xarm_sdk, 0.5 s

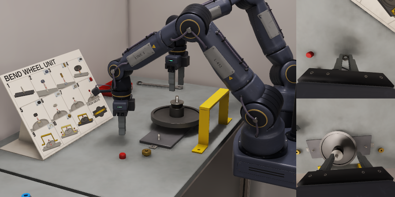R 419 44 1015, 0 0 -100, 1 -100 0, 73. L 521 277 902, 0 0 -100, 40 -92 0, 18. Base. Camera -227 1544 1527, 43 -84 -33, -89 -45 -1
right.set_servo_cartesian([419.2, 43.6, 1015.3, -180.0, 0.1, 0.6])
right.set_gripper_position(562)
left.set_servo_cartesian([521.3, 276.6, 901.5, 179.9, 0.0, 23.4])
left.set_gripper_position(140)
base.move(0.0, 0.0, 0.0)

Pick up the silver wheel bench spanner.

right.set_servo_cartesian([475.9, -70.9, 1017.2, -180.2, 0.0, 2.6])
left.set_servo_cartesian([469.1, 192.2, 962.7, 180.3, -0.2, 64.2])
left.set_gripper_position(75)
base.move(0.0, 0.1, 0.0)
